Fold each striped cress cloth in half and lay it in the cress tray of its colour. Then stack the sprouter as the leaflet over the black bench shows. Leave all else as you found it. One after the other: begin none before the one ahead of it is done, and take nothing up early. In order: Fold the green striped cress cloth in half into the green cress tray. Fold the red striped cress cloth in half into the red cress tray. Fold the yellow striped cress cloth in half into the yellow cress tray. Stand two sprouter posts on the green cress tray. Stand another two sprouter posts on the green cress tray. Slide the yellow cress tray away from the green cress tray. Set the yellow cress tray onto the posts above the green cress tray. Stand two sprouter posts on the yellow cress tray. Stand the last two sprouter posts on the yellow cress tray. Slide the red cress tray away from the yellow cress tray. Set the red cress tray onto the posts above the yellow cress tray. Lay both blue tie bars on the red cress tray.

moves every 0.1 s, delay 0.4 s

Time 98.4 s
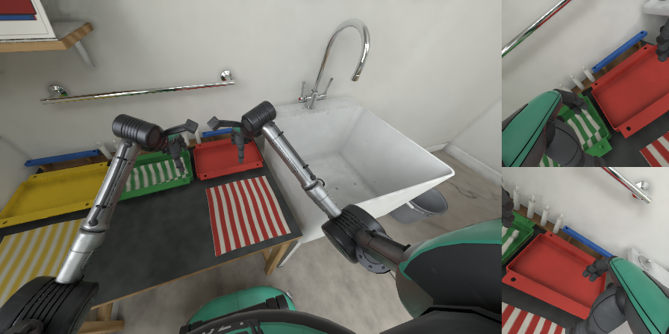C549 R495607362492600498476500597080t515499624i524594626m506594625r490540566l478539559e561596286 L449604351508600504523502403080t515501624i524406625m506406625r490460566l479461559e425595253 E486542

R529515476500499500500 L530515472500499500500
R529516475499498500500 L530516472
R527517476 L528517473499498500500
R525517478 L526518475
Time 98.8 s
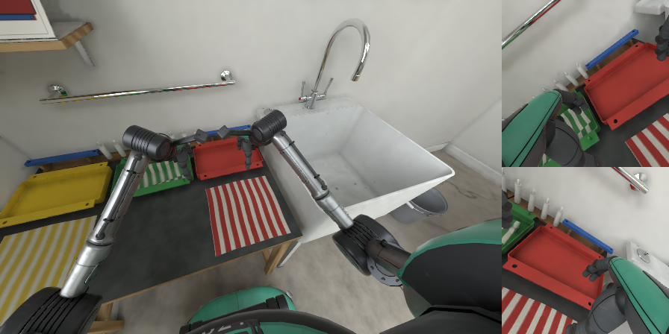C549 R503610356491600498475499597080t515499624i524594626m506594625r490540566l478539559e567598281 L456608344508600504524502403080t515501624i524406625m506406625r490460566l479461559e427598249 E486542

R522517480500499499500 L523518477500499500500
R520517482500498499500 L521518479500499500500
R517518483 L518518480
R515518484499499500500 L515518483500499500500
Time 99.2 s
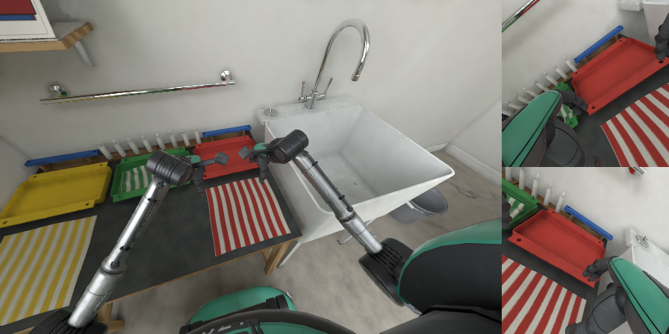C549 R514617346491600498473500596080t515499624i524594626m506594625r490540566l478539559e579601270 L468615333508600504527502404080t515501624i524406625m506406625r490460566l479461559e430603241 E486542

R512518486499499500500 L512518485500498500500
R510518488500499500500 L510518487e500502489
R507520489500499500500 L507519489
R505520490 L504520490
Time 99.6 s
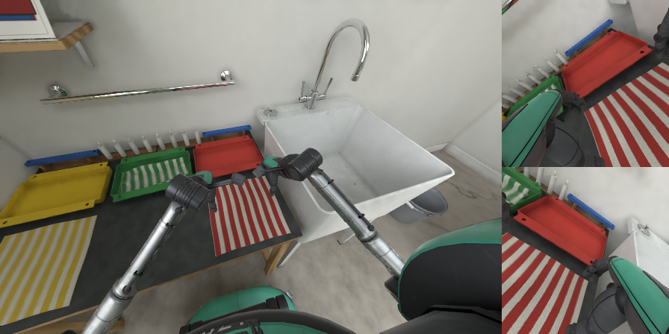C549 R521624339492600497472500596080t515499624i524594626m506594625r490540566l478539559e588601259 L476622324508600504528502404080t515501624i524406625m506406625r490460566l479461559e433606234 E486542

R503520492 L502520492
R501518494 L501518494
R500515497 L501515497
R500512499 L500512499
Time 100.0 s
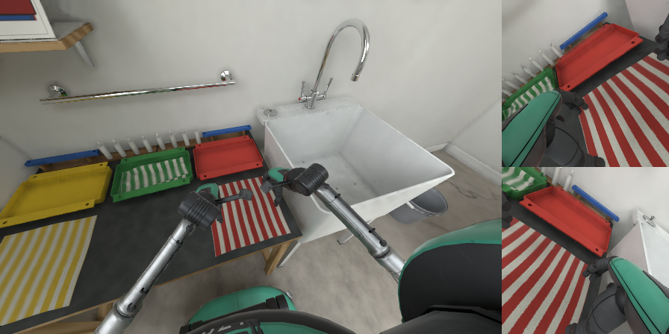C549 R525632334492600497470500595080t515499624i524594626m506594625r490540566l478539559e593600251 L479630320508600505530502405080t515501624i524406625m506406625r490460566l479461559e434607228 E486542

R500509500 L500510500
R500508500 L500508500
R500505500 L500505500
R500503500 L500503500
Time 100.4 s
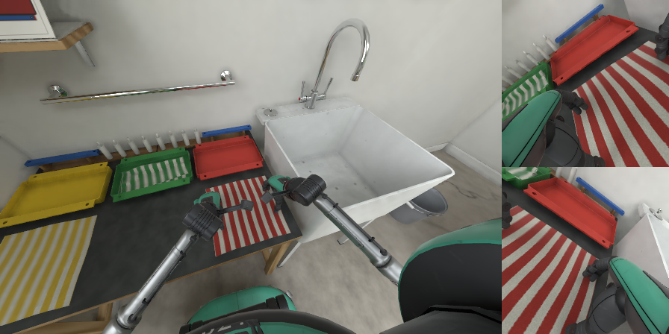C549 R526639332491600497470500595080t515499624i524594626m506594625r490540566l478539559e593600247 L480637318508600505530502405080t515501624i524406625m506406625r490460566l479461559e433608224 E486542

hold
R500503500
hold
Rm500501501
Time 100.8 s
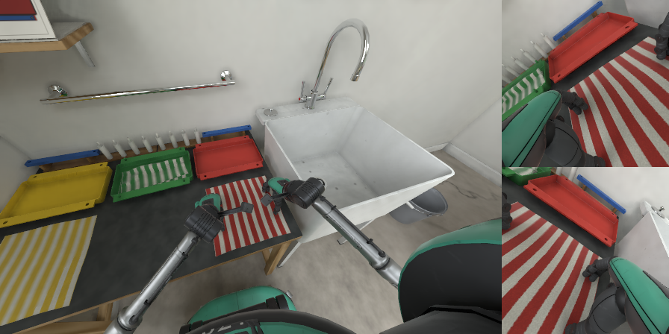C549 R526641332491600498470500595080t515499624i524594626m506594625r490540566l478539559e593600246 L480639318508600505530502405080t515501624i524406625m506406625r490460566l479461559e433608224 E486542

Rm500502501
Rt500501500
R500504500 L499503500
R500505500t500502500m500499500 L499504500t500497500i500502500m500502500
Rt500509501i500497500m500496500r500500499 Lt500489501i499505501m500505500r500500498l500499498
Rt500516501i500493501m500492500r500500497l501500497 Lt501482501i499509501m500509500r500500497l500500497
Rt500520501i500491501m500490500 Lt501480501i499508501m500510500r500500497l501500497
Rt501519500r500500497 Lt501481500i500506500r500500497l501499497
Rt501518500i500496500m499491500r500500497l501500498 Lt501482499i500504499m500507499r500500497l501499497
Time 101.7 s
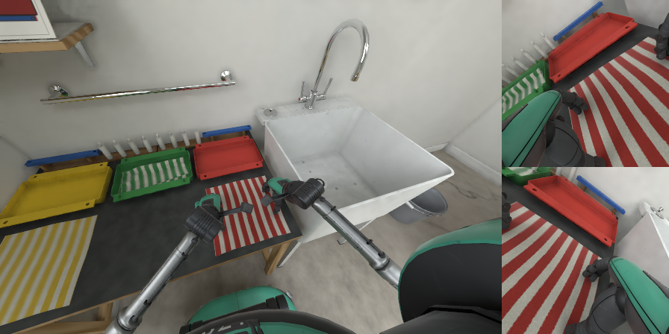C548 R525641332491600498470499595079t515499624i524594626m507593625r490540566l478539559e593600246 L480639318508600505530502405079t515501624i524407625m507406625r490460566l479461559e433608224 E486542

R500505501t501517499i500497499m499492500l500500498 Lt501482499i500504500m499506500r500500497
Rt501516498i500496499m499492499r500500497l500500498 Lt501482498i500505499m499507499r500500497l500500498
Rt501516498i500495499m500490499l500500498 Lt501481498i500506499m500507499l500500498
Rt500513498i500494499m500489499r500501497l500501498 L499504502t500485498i500505499m500507499r500499497
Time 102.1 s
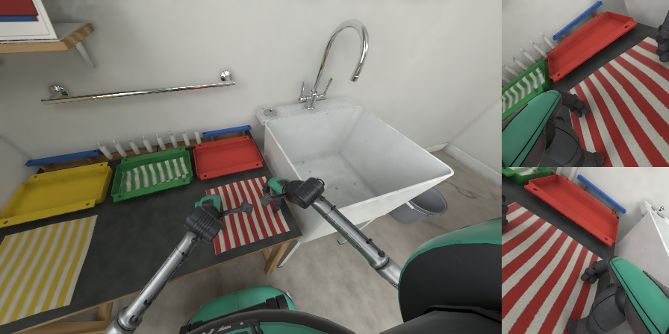C548 R525641332491600497470500595064t515507625i524585627m507588625r490540562l479539556e593601247 L480639318508600504529502404064t515494625i523416626m507413625r490460562l479460555e433608224 E486542

Rt500510499m500492500l500501498 Lt500489499m500505501l500499498
Rt500506500i500497500 Lt500493500l500499499
Rt500503500 Lt500495500m500502501r499500500
Rt500501500i500501500m500499500r500499502l500500502 Lt500498500i501499500m500499500r500501502l501501503
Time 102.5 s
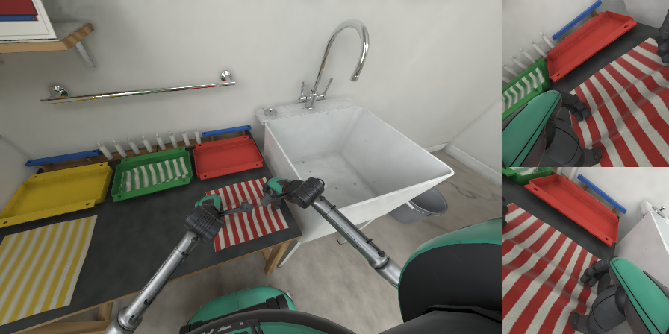C548 R525641332492600497470500595049t516516624i524579625m506581624r490540559l479539554e593600247 L480639318509600504529501404049t516486624i523423625m506421624r490460559l479460553e433608224 E486542

Rt500497500i500503500m500501501r500499506l500499506 Lt499501500i501497500m500498500r500500505l501502504
Rt500495500m500502501l500499505 Lt499502500i501496500m500497500r500501505l500501506
Ri500502500 Lt499503500m500497501
Rt499495500m500503501r500500502l500500502 Lr500500502l500500503
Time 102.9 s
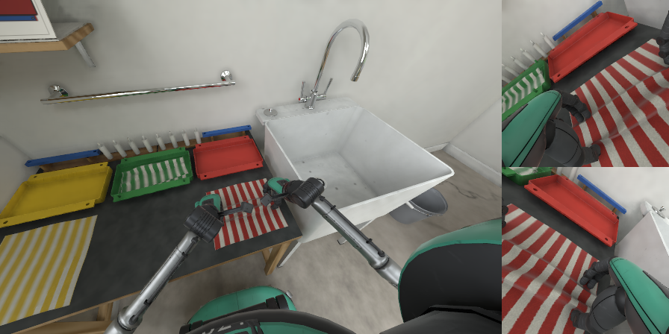C548 R525641332491600497470500595042t515519624i523576625m506577624r490541557l479540552e593600247 L480639318508600505530502404044t516483624i523424625m506424625r490459557l479459552e433608224 E486542

Rt499498500i500498500m500500501r500500502 Lt500497500i500501500m500500501r500500504l500500502
Rt500502500i500498500 L499504500500500501500t500490499i499505500m500503500r500499501l501500500
Rt500507500i500496500m500498500r500501500l501500499 Lt501484498i499508500m500506499r500499498l500500497
Rt500512499i500495500m500495500r500500497l501500497 Lt501482497i499508499m500507498r500500497l501500497
